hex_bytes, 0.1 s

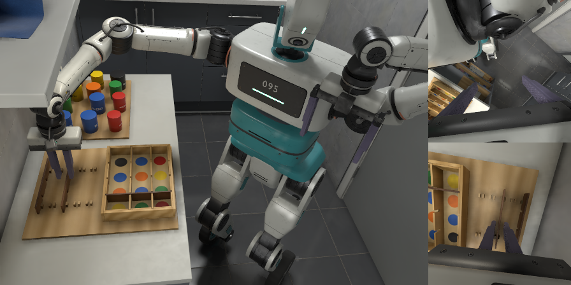R -362 844 722, -1 100 0, -99 -1 -14, 23. L 336 578 642, 0 100 0, 80 0 -59, 128. Base. Camera 911, 6 68 73, 100 -9 0

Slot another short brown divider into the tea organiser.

800801874800800800D1D800800800800800800000800800800
